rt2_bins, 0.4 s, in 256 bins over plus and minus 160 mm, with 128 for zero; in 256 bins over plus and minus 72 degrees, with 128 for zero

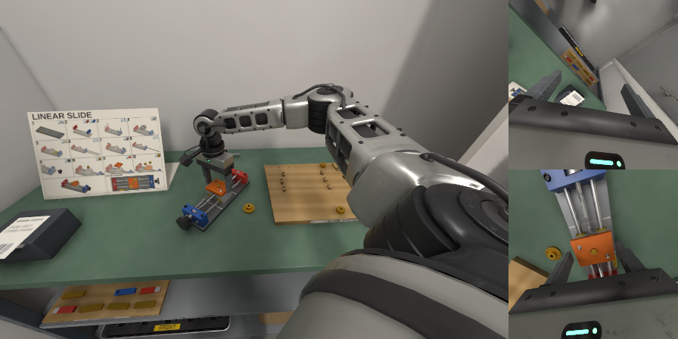R 500 -265 73, 0 0 -100, 96 27 0, 78. L 421 262 301, 0 0 -100, 0 100 0, 110. Base. Head -43 36. Camera 105 -60 444, 59 -55 -59, -68 -73 0

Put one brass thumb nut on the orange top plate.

0 86 97 154 128 128 110 152 128 128 128 128 128 128 0 128 128 128 128 128
